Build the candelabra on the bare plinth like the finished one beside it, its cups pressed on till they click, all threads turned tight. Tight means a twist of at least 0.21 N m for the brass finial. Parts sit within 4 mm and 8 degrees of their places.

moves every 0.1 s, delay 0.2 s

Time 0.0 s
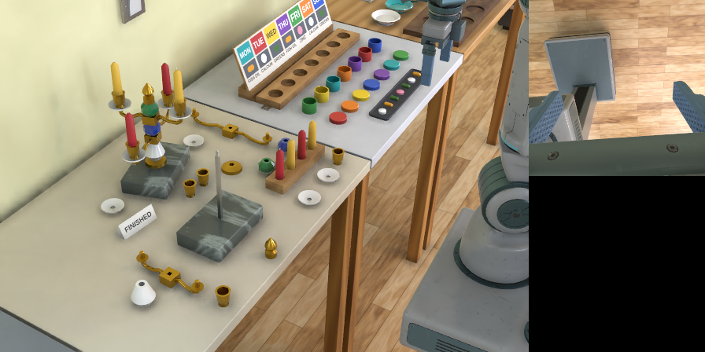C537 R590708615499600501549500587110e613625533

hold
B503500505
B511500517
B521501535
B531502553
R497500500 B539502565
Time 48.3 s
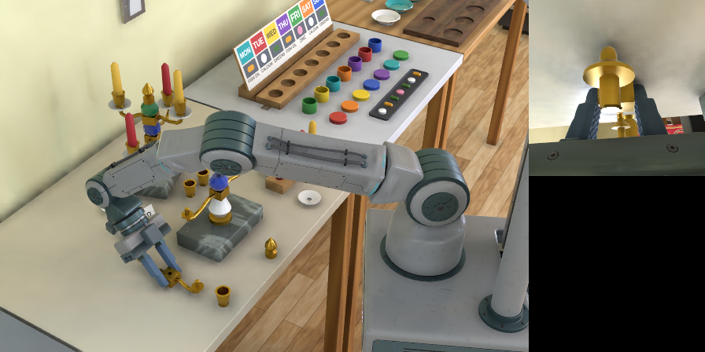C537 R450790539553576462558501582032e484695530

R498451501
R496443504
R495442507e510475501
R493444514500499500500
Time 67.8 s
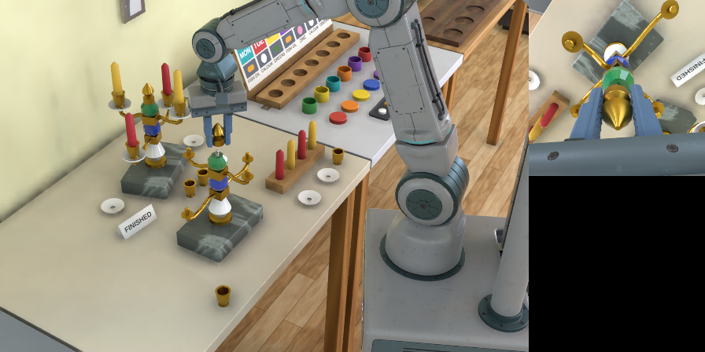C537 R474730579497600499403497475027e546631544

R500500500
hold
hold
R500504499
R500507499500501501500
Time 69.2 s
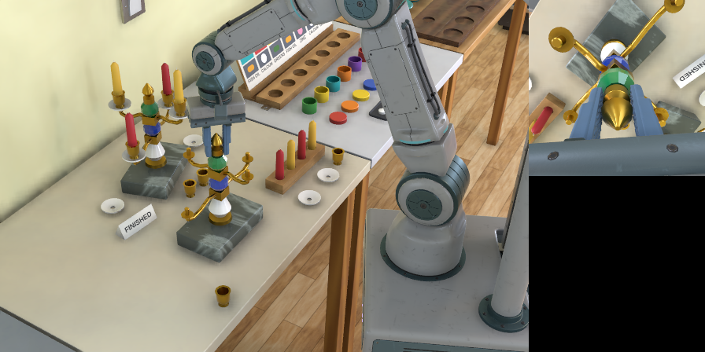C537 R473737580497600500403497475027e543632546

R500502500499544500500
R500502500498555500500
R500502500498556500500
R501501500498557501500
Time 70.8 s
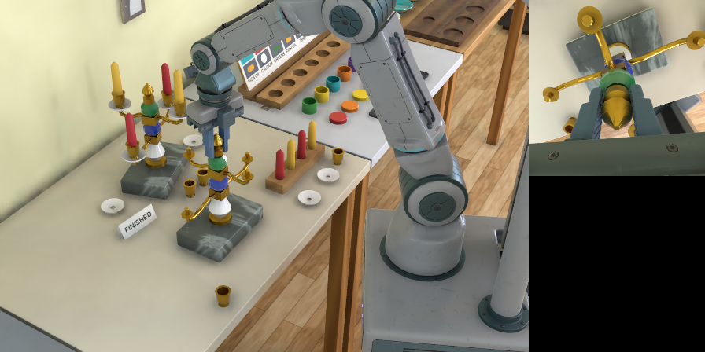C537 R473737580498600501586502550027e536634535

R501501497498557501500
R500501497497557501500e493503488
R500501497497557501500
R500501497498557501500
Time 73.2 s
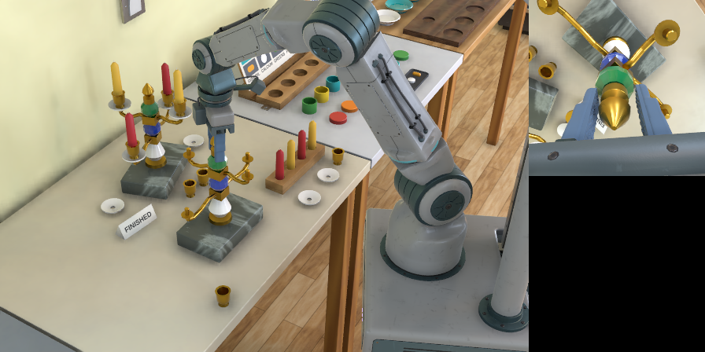C537 R473737579497600500549501413037e530636525

R500500500501442500500
R500499500501443501500
R500499500502443501500
R500500500502442500500
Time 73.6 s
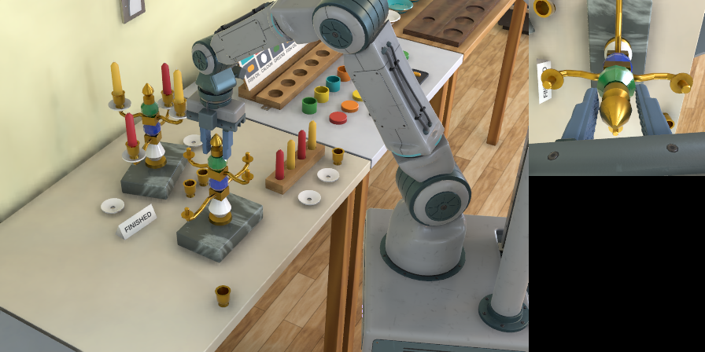C537 R473737579497600500597503476037e534634531

R500500501502442500500
R500500500501442500500
R501500500501442500500
R500500500502442500500
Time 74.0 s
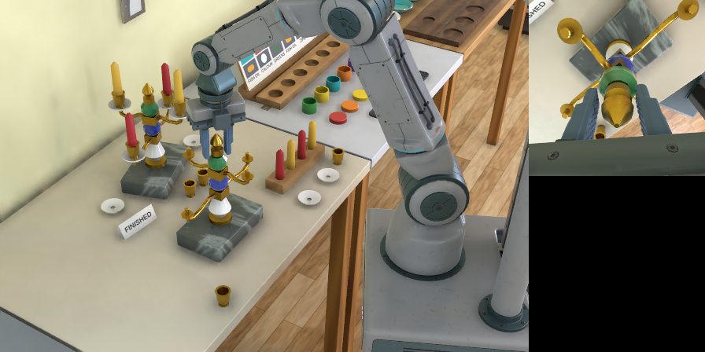C537 R473737579496600500584503555037e537633535

R500500500502443500500
R500500500502443500500
R500500500501442500500
R500500500501442500500
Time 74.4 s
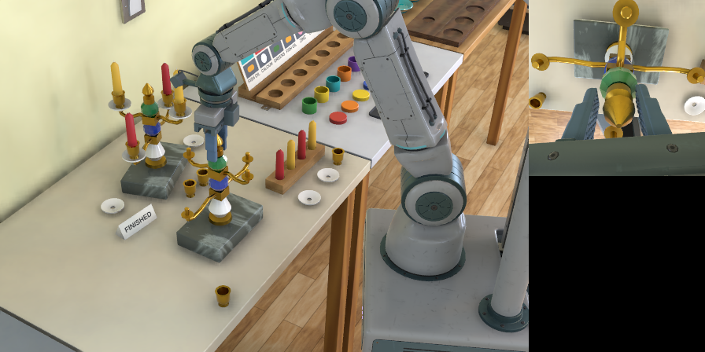C537 R473737579497600500518500598037e539633539

R500500501502442500500
R500500500502442500500
R500500500502442500500
R500500500501443500500
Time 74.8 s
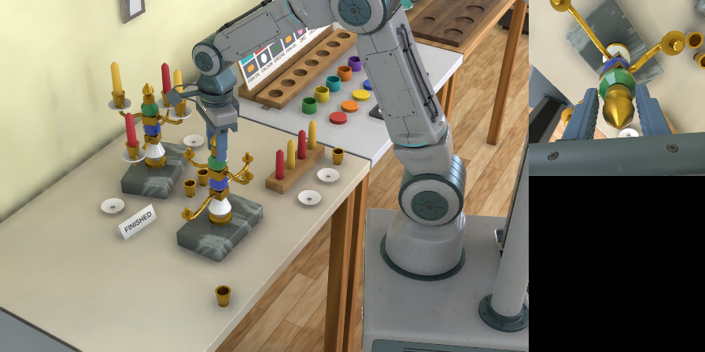C537 R473737579497600500432498573037e541632542

R500500500501443500500
R500500500502442500500e502501503
R500500500502442500500
R500500500502442500500
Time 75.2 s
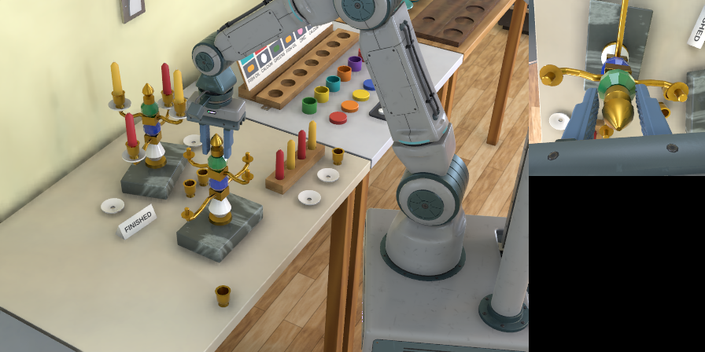C537 R473737580497600500400497501037e542632545

R500499501501442500500
R500500501501446500500
R500500500501465500500
hold
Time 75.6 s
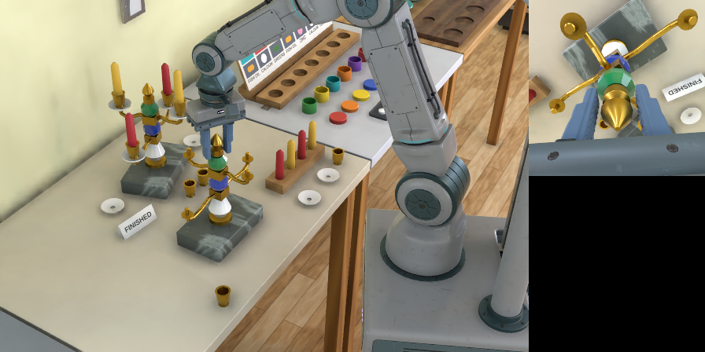C537 R473737580497600500428497431037e543632547

R500500499500498500500
R500500500500500500482
R500500500
hold
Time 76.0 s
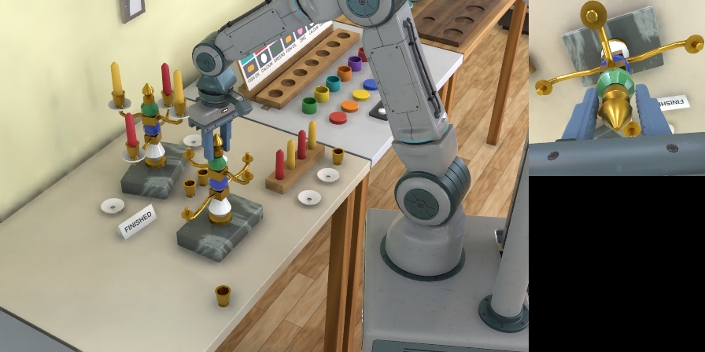C537 R473737579497600500431498427035e544632548

hold
R500500499500504500500
R500500499499523500500
R500500499499543500500
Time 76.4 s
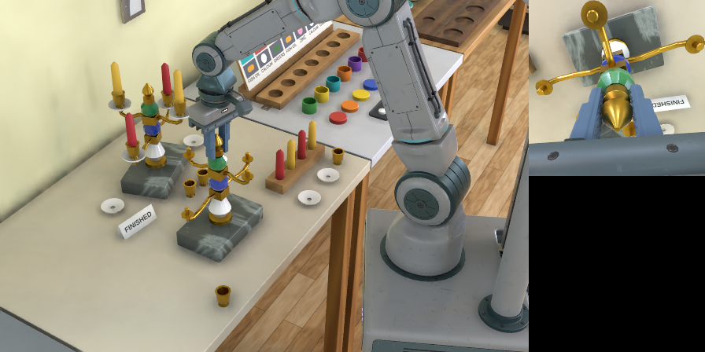C537 R473737580497600500430498428027e544632548

R500500499498555500500
R500500500498558501500
R500500500498558501500
R500500500498558501500
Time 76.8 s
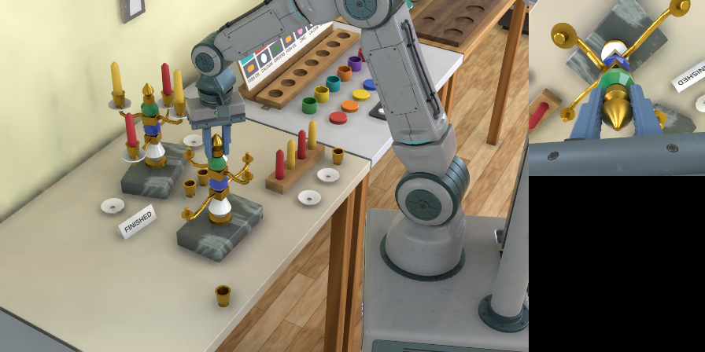C537 R473737580497600500400497499027e542632545

R500500500498558501500
R501500500499558500500
R501500499499558500500
R501500499498558500500
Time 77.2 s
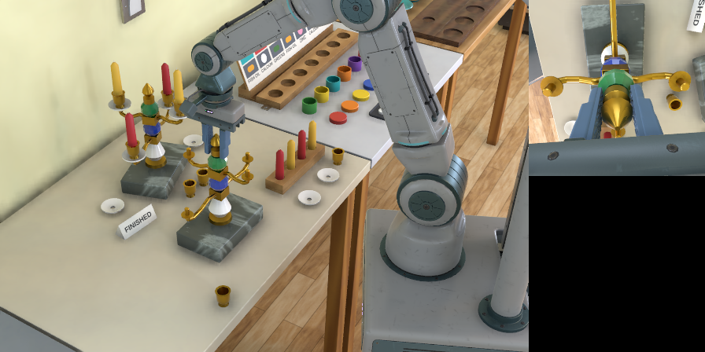C537 R473737580497600500424498565027e541633543

R501500499498558500500
R501500499498558500500e494501490
R502500498497558500500
R502499498497558500500
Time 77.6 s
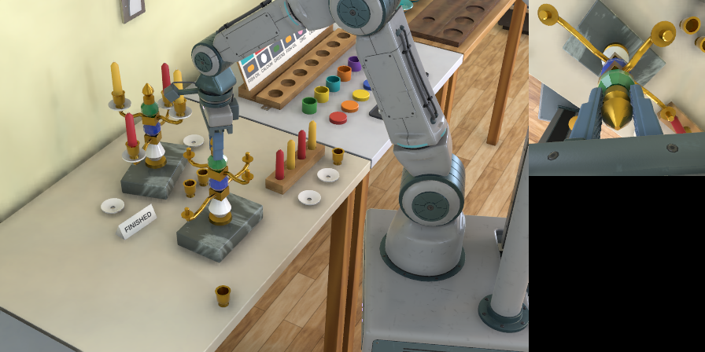C537 R473737580496600501506499600027e539633539

R502500498497558500500
R501500498497558500500
R501500497497558500500
R501500497497557501500
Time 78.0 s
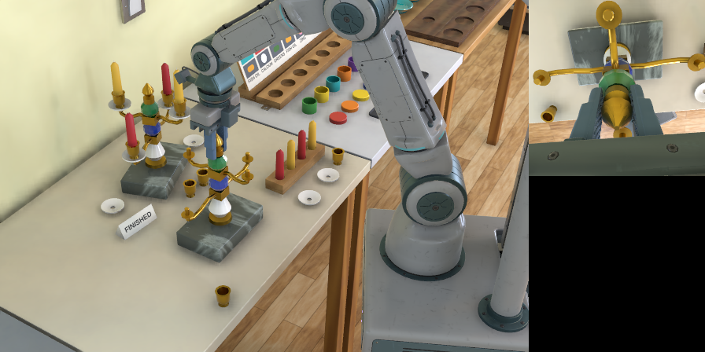C537 R473737580497600501577502564027e537633536

R501500497498557501500
R501500497498558501500
R501500497498558501500e493503487
R500499497498558501500
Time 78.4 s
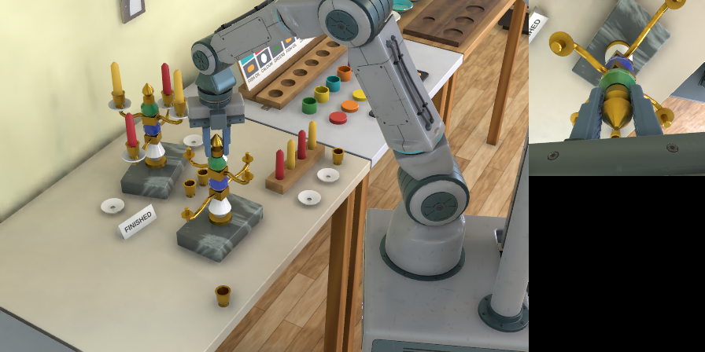C537 R473737580497600500600503498027e535634533

R500499497498558500500
R500499497498558500500
R500499497498558500500
R500499497498558500500
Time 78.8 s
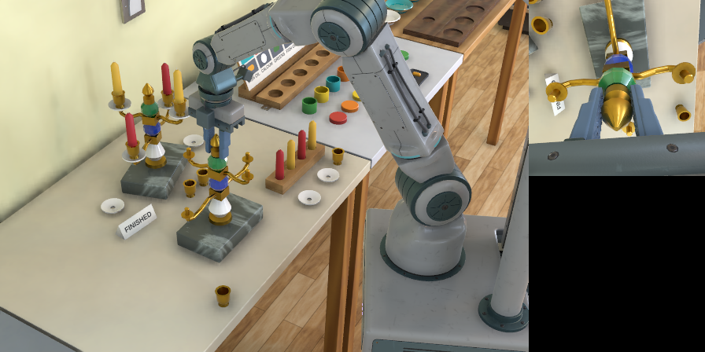C537 R473737580496600500559502419027e532636527

R500499497497557500500
R500499497497554499500
R500499498498535499500
R500499498499514500500
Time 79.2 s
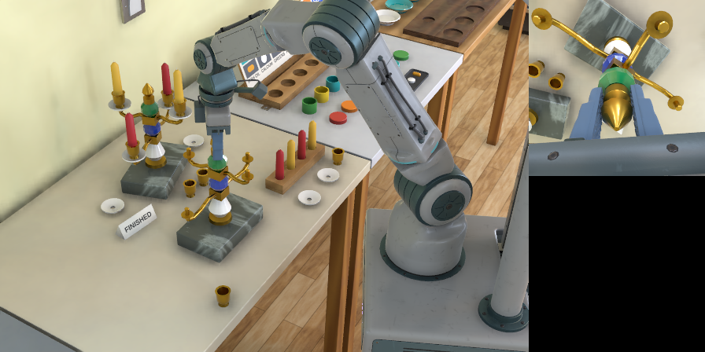C537 R473737580496600500493500400027e528638521

hold
hold
R499499498499500500510
hold
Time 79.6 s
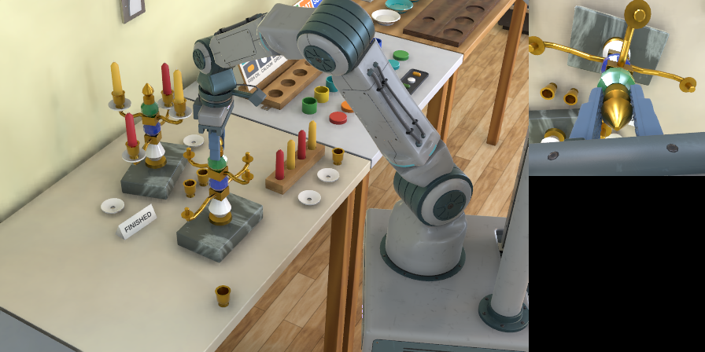C537 R473737580496600501480500402027e527639520

hold
hold
R501500500500495500500
R501500500501477500500
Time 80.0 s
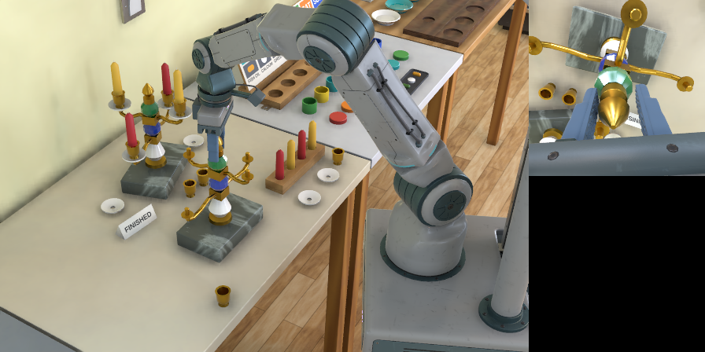C537 R473737579496600500480499402037e527639520

R500500500501456500500
R500500501501445500500
R500500501501442500500
R500500500502442501500
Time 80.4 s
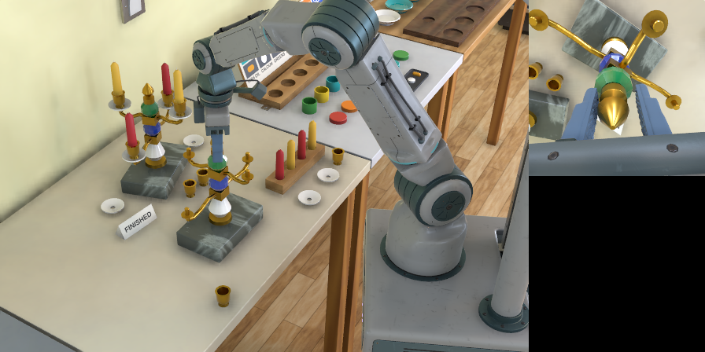C537 R473737579497600500530501405037e530637524

R500500500502442501500
R500500500502442500500
R500500500501442500500
R500500500501443500500
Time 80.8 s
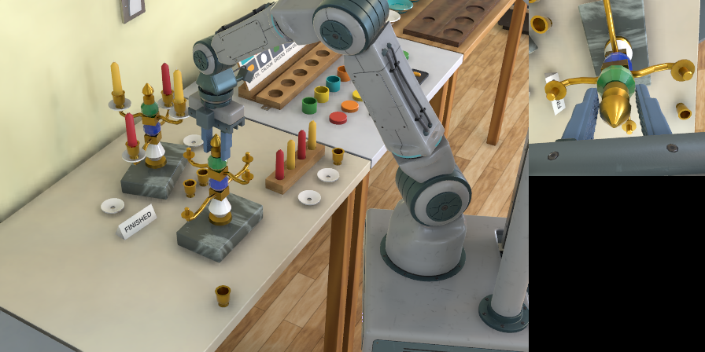C537 R473737579497600500590503457037e534635530

R501499501501443500500
R500500500502442500500
R500500500502442500500e504499506
R500500500502442500500
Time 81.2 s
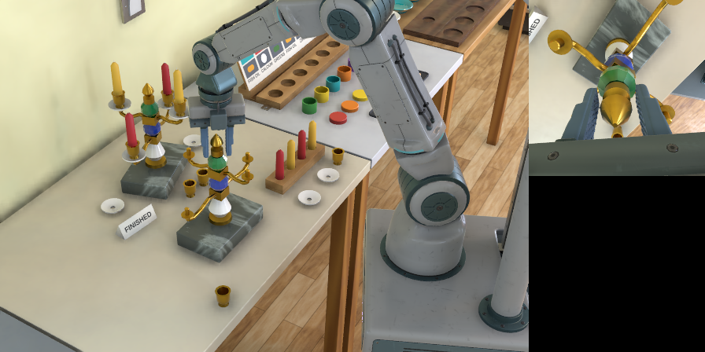C537 R473737580497600500593503536037e537633535

R500500500501442500500
R500500500501443500500
R500500500501443500500
R500500500502442500500
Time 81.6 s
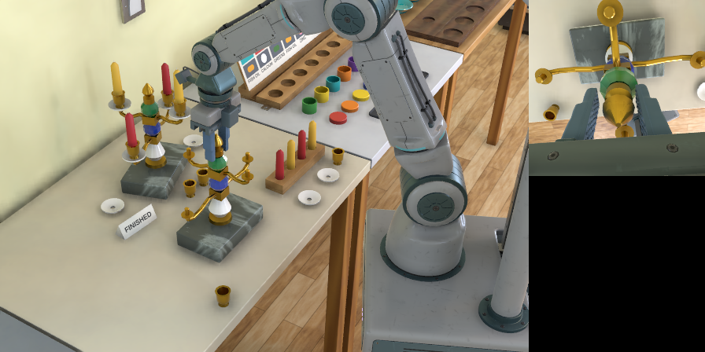C537 R473737580497600500528501596037e538633538

R500499500502442500500
R500500500502442500500
R500500500501442500500
R501500500501442500500
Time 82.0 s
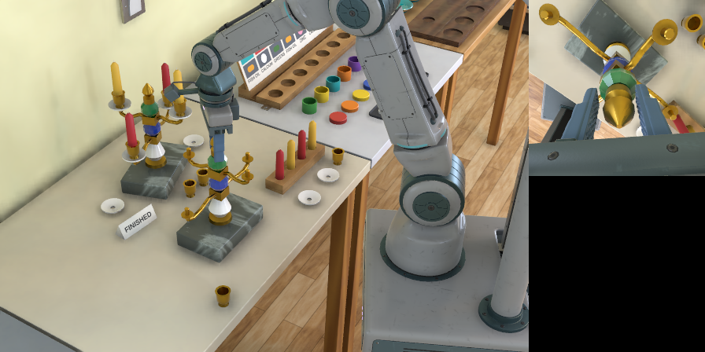C537 R473737579497600500458499591037e540633541

R500500501501443500500
R500500500502442500500
R500500500502442500500
R500500500502442500500
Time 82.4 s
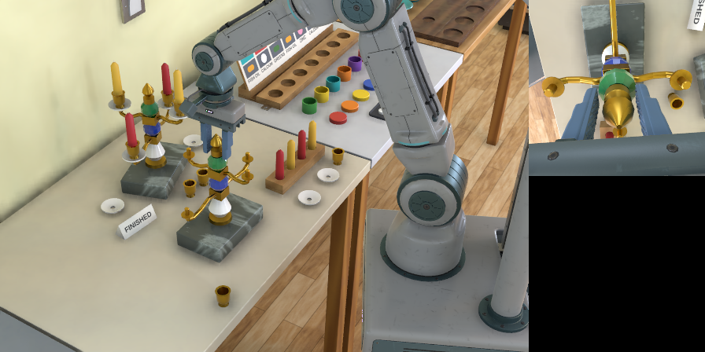C537 R473737580497600500405497531037e542632544

R500500500501443500500
R500500500501442500500
R500500500501446500500
R500500500501465500500
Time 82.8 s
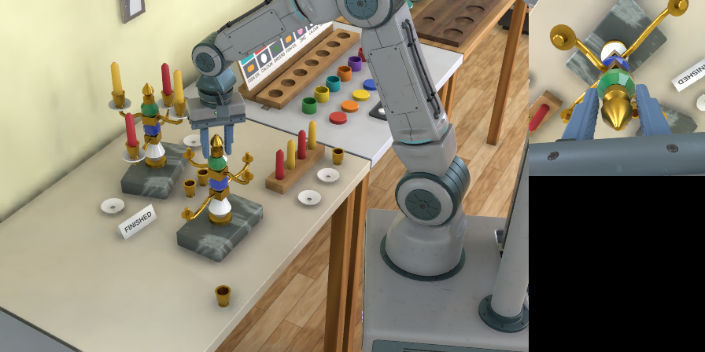C537 R473737579497600500412497452037e543632547

R500500500500486500500
hold
R500500500500500500482
hold
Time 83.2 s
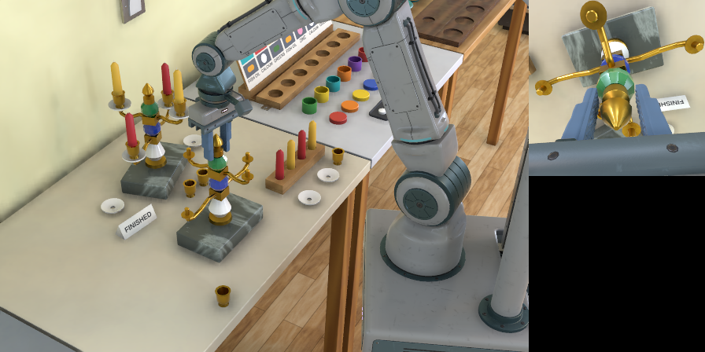C537 R473737579497600499432497427037e544632548

hold
hold
R500500499500504500500
R500500499499523500500
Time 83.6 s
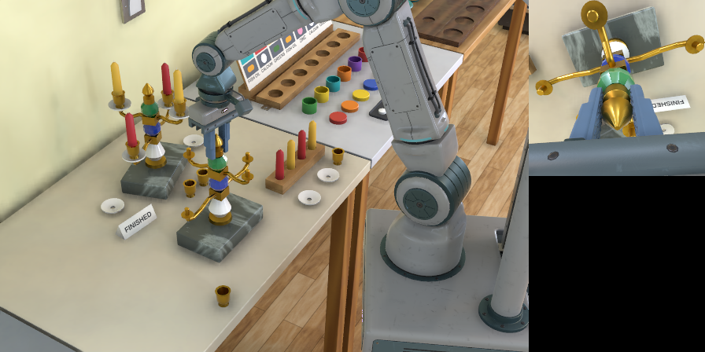C537 R473737580497600500431498427027e544632548

R500500499499544500500
R500500499499555500500
R500500500498557501500
R500500499498558501500e496500490
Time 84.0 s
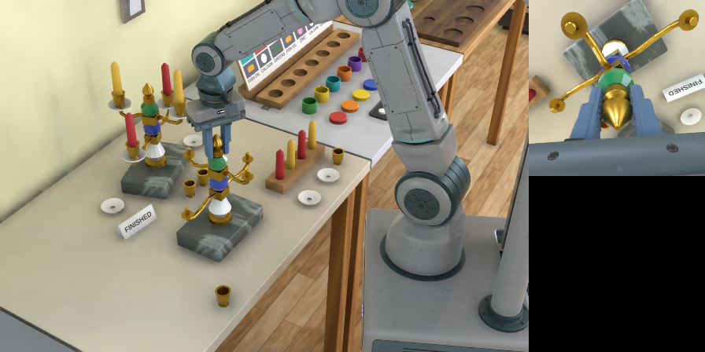C537 R473737580497600500402497479027e543632547

R500500500498558501500
R500500500499558501500
R501500499498558501500
R501500499498558500500
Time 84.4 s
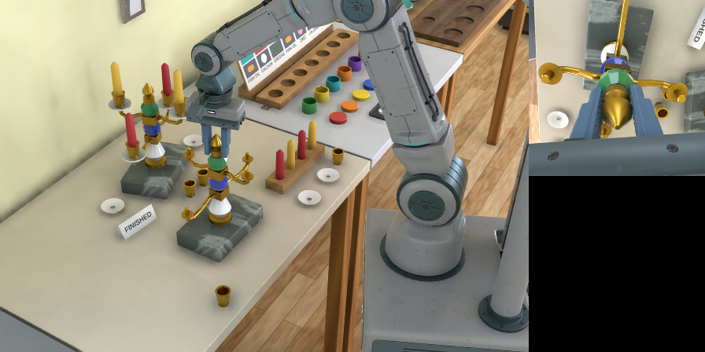C537 R473737580497600500412497548027e541633543

R501500499498558500500
R501500499498558500500
R501499499497558500500
R501499498497558500500
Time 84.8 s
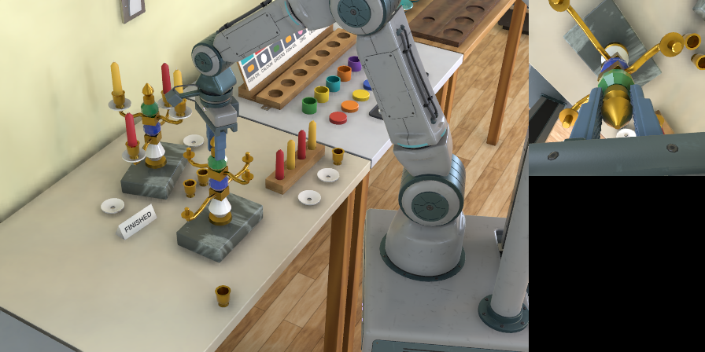C537 R473737580496600501486498599027e540633540

R501499498497558500500
R501500498497558500500
R501500498497558500500
R501500498497558501500e494501489
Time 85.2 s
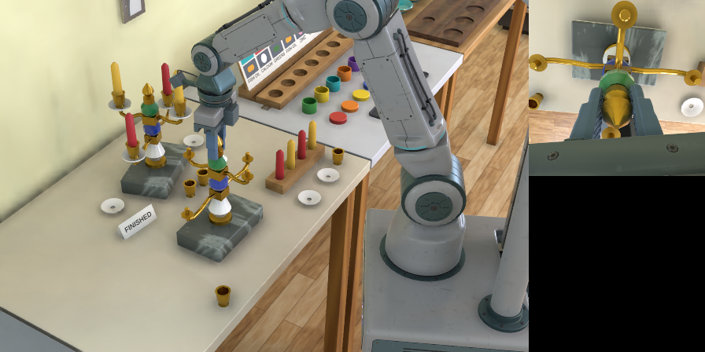C537 R473737580497600501554501584027e538633537

R501500497497558501500
R501500497497558501500
R501500497497558501500
R500500497498557501500
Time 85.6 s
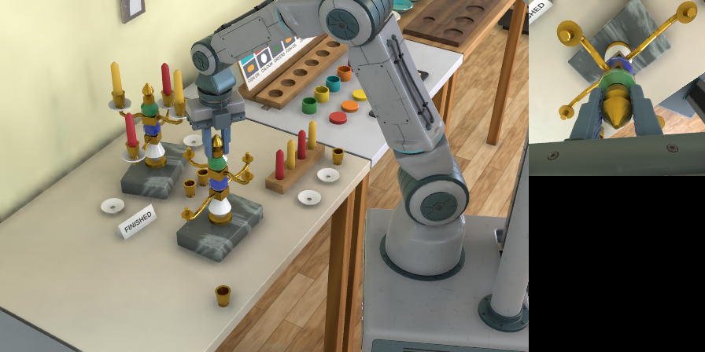C537 R473737580497600500600503508027e535634533

R500499498498557500500
R500499498498558500500
R500499498498558500500
R500499497498558500500
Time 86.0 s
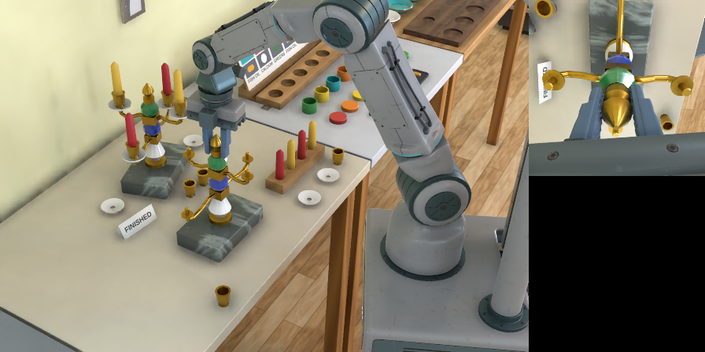C537 R473737580496600500574503433027e533635529

R500499497498558500500e489507482
R500499497497558499500
R500499497497554499500
R500499498498535500500
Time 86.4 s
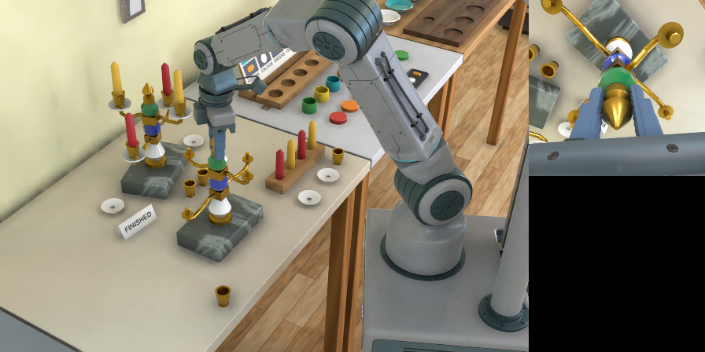C537 R473737580496600501511501401027e529638522

R500499498499514500500
hold
hold
R500499498499499500510
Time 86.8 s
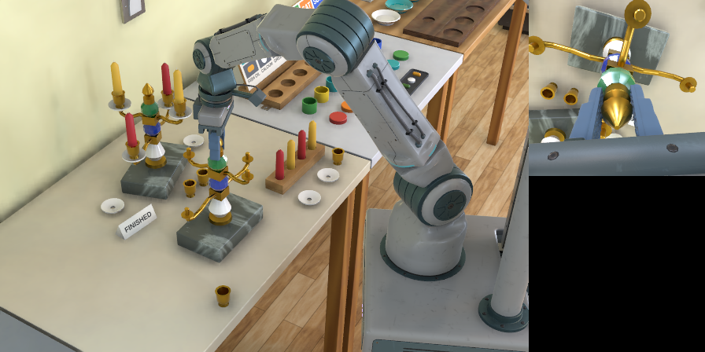C537 R473737580496600501480500402027e527639519

hold
hold
R500500500
R500500501500496500500
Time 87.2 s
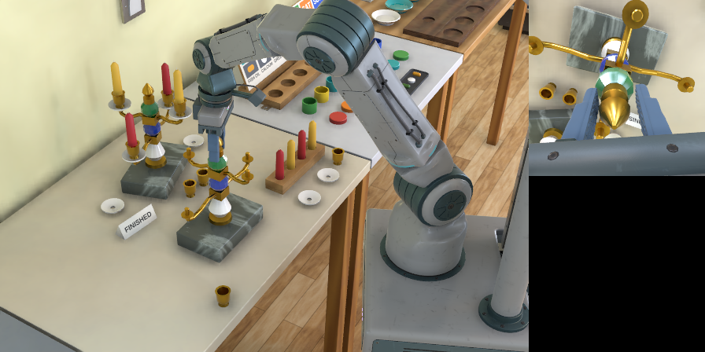C537 R473737579496600500481500402037e527639519

R500500500500477500500
R500500500501457500500
R501500501501445500500
R500500500502442500500
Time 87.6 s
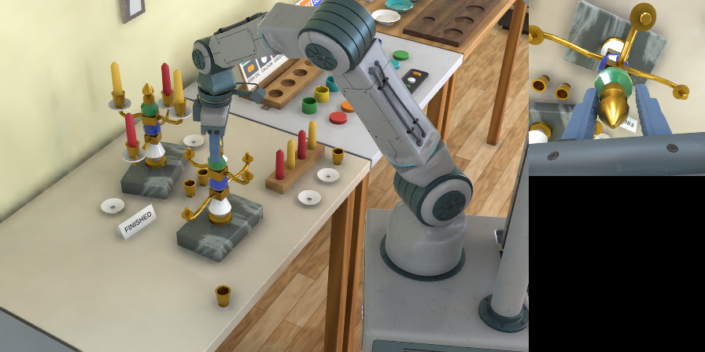C537 R473737579497600500520500402037e529638522

R500500500502442500500
R500500500501442501500
R500500501501443500500
R500500500501443500500
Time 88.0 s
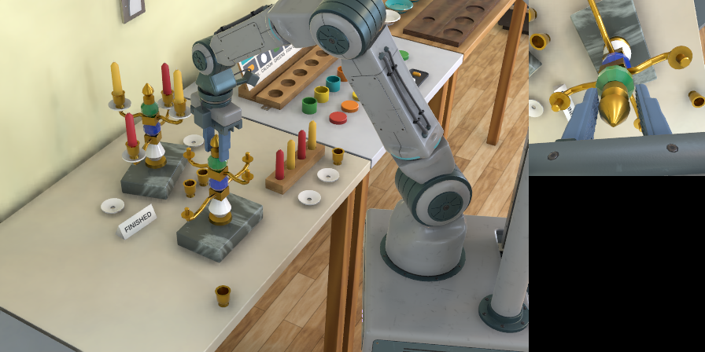C537 R473737580496600500585503448037e533635529

R500500499502442500500
R500499500502442500500
R500499501501442500500
R500500501501442500500
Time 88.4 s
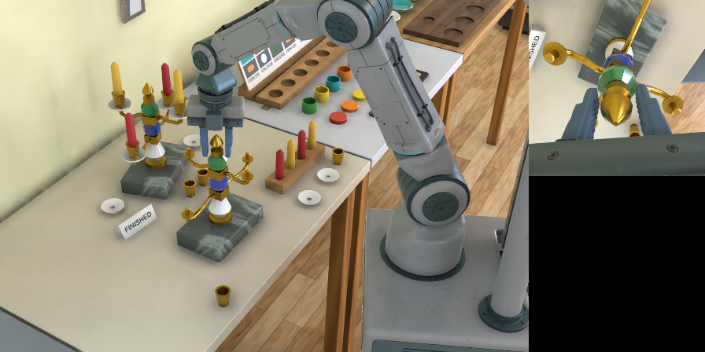C537 R473737579497600500599503517037e536634533

R500500500501442500500
R500500499502442500500
R500500500502443500500
R500500500501443500500
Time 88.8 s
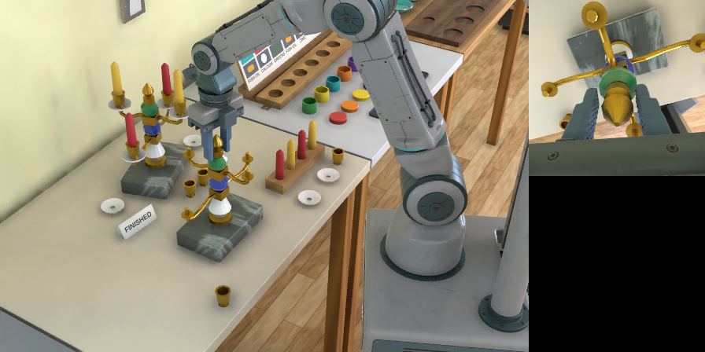C537 R473737579497600500555502584037e538633538

R500500500501442500500
R500500500501442500500
R501500500502442500500
R500500500502442500500
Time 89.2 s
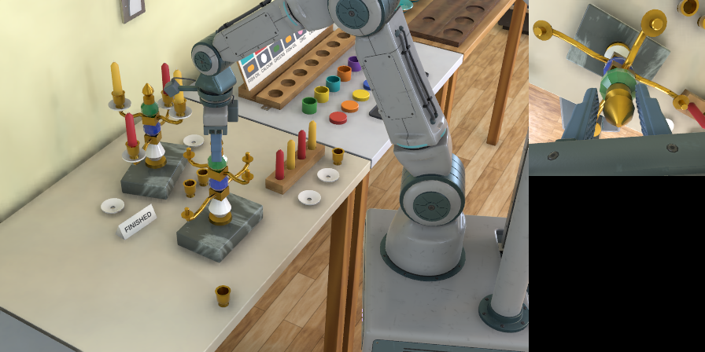C537 R473737579497600500467499594037e540633541

R500500500501442500500
R500500501501443500500
R500500501501443500500
R500500500502442500500
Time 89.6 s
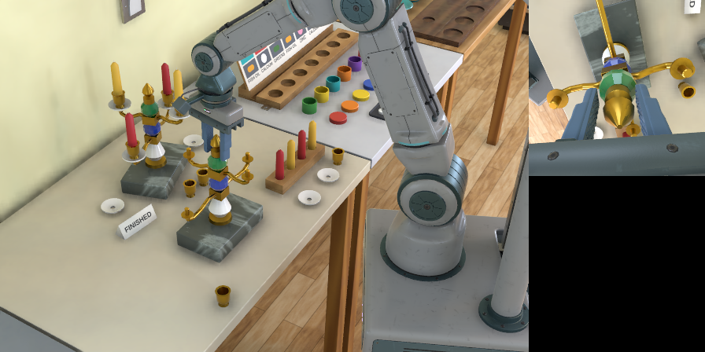C537 R473737580497600500409497541037e542632544

R500500500502442500500e503500503
R500500500501442500500
R500500500501442500500
R500500500501446500500
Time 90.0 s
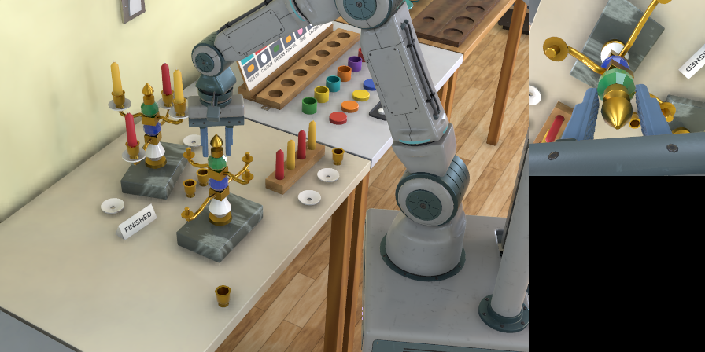C537 R473737579497600500404497471037e543632546

R500500500501465500500
hold
hold
R500500500500500500482
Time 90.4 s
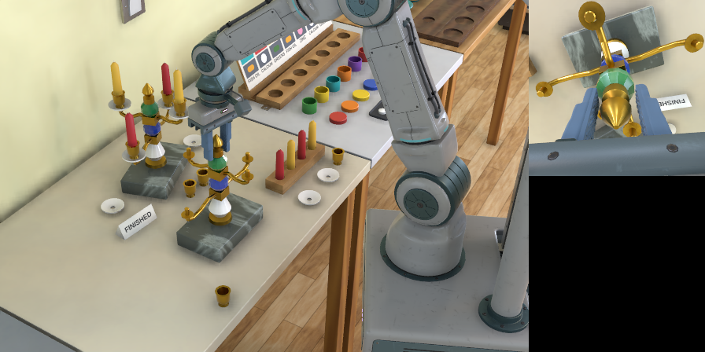C537 R473737579497600500431498427037e544633548

hold
hold
hold
R500500499500504501500
